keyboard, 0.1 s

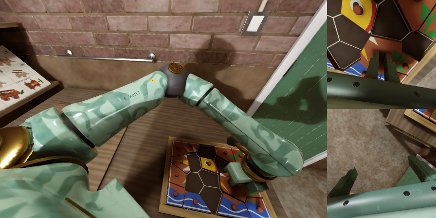R 469 287 -66, 0 100 1, -48 -1 88, 110. L 246 442 112, 0 100 0, 100 0 7, 12. Base. Head 37 42. Camera 1286, 0 67 74, 100 0 0

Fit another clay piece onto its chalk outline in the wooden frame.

L> f2 x12
